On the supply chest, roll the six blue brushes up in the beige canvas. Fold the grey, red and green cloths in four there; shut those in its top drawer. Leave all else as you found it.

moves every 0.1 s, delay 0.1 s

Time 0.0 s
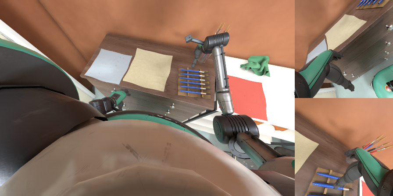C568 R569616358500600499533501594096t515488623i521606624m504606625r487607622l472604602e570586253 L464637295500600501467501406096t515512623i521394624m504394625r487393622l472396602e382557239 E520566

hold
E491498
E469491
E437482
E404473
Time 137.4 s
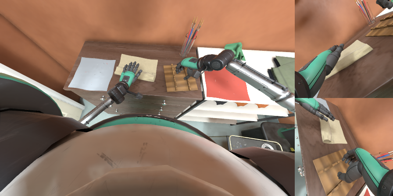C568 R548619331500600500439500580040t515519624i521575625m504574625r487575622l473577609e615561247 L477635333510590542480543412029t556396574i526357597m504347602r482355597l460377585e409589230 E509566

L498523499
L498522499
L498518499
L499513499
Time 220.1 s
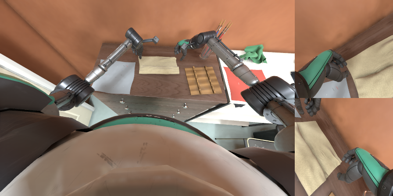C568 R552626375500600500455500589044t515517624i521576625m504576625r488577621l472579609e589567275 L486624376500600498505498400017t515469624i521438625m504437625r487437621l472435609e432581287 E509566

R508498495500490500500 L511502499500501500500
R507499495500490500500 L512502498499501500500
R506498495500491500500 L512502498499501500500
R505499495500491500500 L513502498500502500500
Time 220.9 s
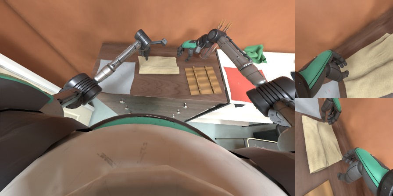C568 R557625371500600501431499572044t515517624i521576625m504576625r488577621l472579609e592565274 L497626375500600496502496400017t515469624i521438625m504437625r487437621l472435609e439581288 E509566

R504500495499490500500 L515503497500501500500
R504499495500491500500 L515502498499502500500
R504499496500491500500 L515503498
R504499496500491500500 L516503497500501500500
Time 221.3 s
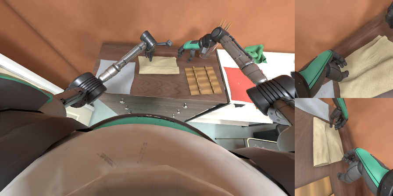C568 R559625369500600500421500561044t515517624i521576625m504576625r488577621l472579609e591565275 L504628374500600495500495400017t515469624i521438625m504437625r487437621l472435609e444581289 E509566

R503499496500491500500 L515502497500501500500
R503500497500492500500 L513502498
R502500497500493500500 L512502498499501499500
R501500497500494500500 L511502498
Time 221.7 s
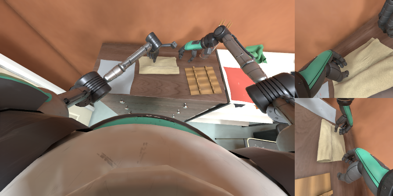C568 R560625367500600500413499549044t515517624i521576625m504576625r488577621l472579609e590564276 L511629373500600495498495400017t515469624i521438625m504437625r487437621l472435609e450580290 E509566

R501499497500494500500 L509502499500501500500
R501499498499495500500 L508501499
R501500499499497500500 L506500499
L503500499
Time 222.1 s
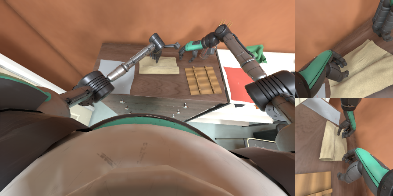C568 R560625367499600500410500543044t515517624i521576625m504576625r488577621l472579609e589563277 L514630373500600494497494400017t515469624i521438625m504437625r487437621l472435609e452580290 E509566

hold
hold
L500503500
L501506501
L501508501
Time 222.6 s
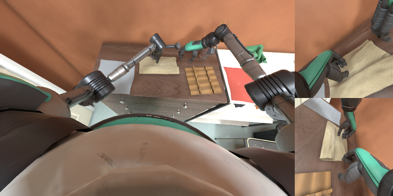C568 R561625366499600500410500543044t515517624i521576625m504576625r488577621l472579609e589563278 L515630373500600495497495400017t515469624i521438625m504437625r487437621l472435609e453580290 E509566

L501508501
L500509500
L500508500
L500507501499500500500
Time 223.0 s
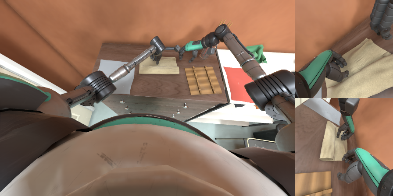C568 R561625366499600500410500543044t515517624i521576625m504576625r488577621l472579609e589563278 L515634373500600494497494400017t515469624i521438625m504437625r487437621l472435609e454580290 E509566

L501506501
hold
hold
Li500500501
